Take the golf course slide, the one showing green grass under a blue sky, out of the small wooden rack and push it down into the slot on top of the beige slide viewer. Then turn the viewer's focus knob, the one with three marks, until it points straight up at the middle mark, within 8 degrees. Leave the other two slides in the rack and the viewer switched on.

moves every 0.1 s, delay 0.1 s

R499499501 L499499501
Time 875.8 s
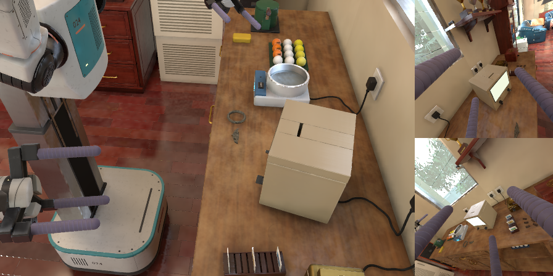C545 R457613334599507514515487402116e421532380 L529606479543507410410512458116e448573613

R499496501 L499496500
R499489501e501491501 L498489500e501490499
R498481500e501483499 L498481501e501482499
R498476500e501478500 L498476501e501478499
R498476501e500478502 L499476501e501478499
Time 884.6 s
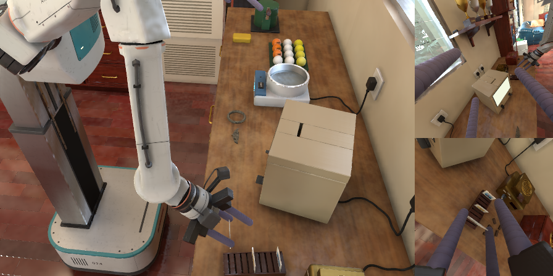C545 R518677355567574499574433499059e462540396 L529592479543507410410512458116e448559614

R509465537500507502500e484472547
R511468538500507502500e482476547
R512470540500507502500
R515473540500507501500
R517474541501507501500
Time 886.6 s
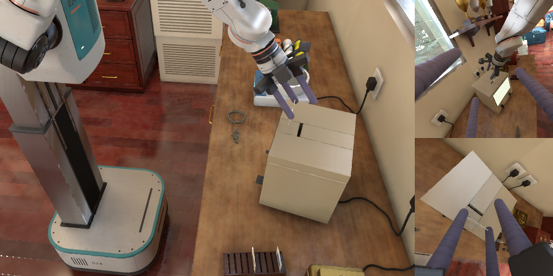C545 R560641418558579479574438474059e449525436 L529592479543507410410512458116e448559614

hold
hold
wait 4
R505500495
R512501493501501500500
R515504492
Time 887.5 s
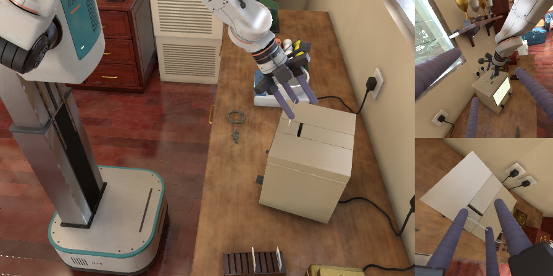C545 R561641418558579479574438474059e450525435 L529592479543507410410512458116e448559614

R514507493
R509508495
R503508498
R499507499
R499507499
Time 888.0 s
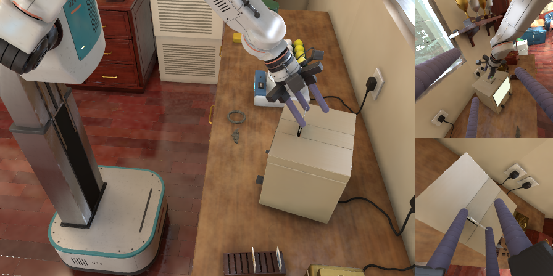C545 R567645415557579479574439473059e456529431 L529592479543507410410512458116e448559614

R499509499
R499511499
R499512499
R498511499
R498509499
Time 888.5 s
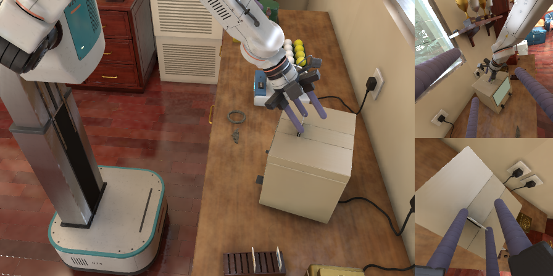C545 R567651415558579479574439473059e458533434 L529592479543507410410512458116e448559614

R498508499
R499505499
R499502499
hold
hold
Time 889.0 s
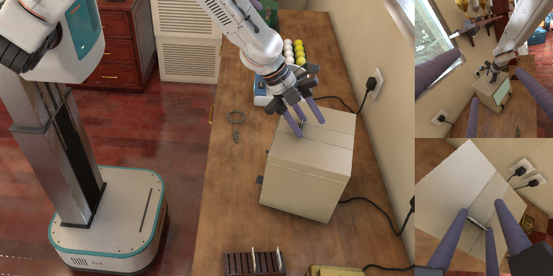C545 R567654415558579479574439473059e460535437 L529592479543507410410512458116e448559614

R499501499500500500514
R499500499
hold
hold
hold
hold
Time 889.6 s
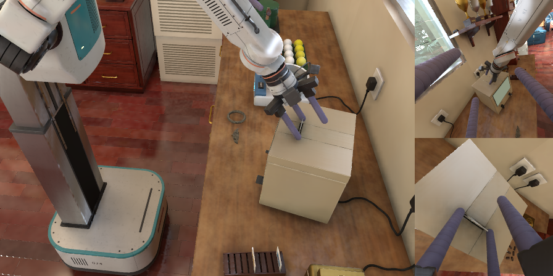C545 R567655415558579479574439473073e460535437 L529592479543507410410512458116e448559614

hold
hold
hold
hold
Re503501494
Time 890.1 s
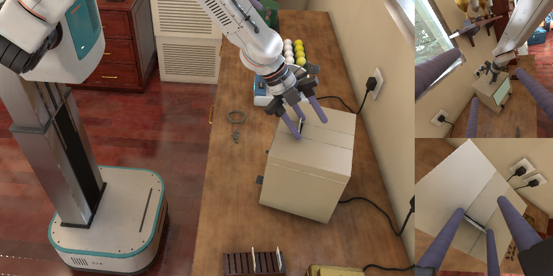C545 R567655415558579479574439473073e460535437 L529592479543507410410512458116e448559614

Re503501490
Re503501488
Re503501486
Re503500485
Re503501484
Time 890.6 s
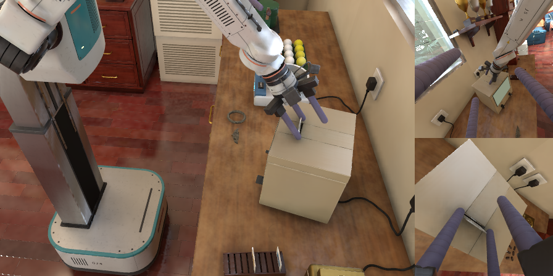C545 R567655415558579479574439473073e460535433 L529592479543507410410512458116e448559614

Re503501482
Re504502479
Re504502477
Re504503476
Re504504475
